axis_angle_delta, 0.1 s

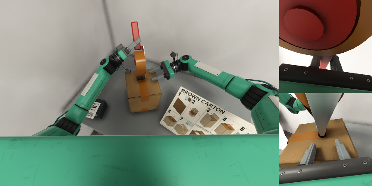R 596 -85 224, -20 93 -29, 98 21 1, 50. L 675 1 407, 44 -78 43, 79 11 -60, 22. Base. Head 0 58. Camera 121 -1 788, 52 0 -85, -1 -100 0

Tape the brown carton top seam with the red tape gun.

right position: 0.0 0.0 -0.9; rotation: -0.98 -0.16 0.07 0.9
left position: 4.3 0.6 -0.6; rotation: 0.02 1.00 0.09 2.5; gripper: 0.0
base: 0.0 0.0 0.0
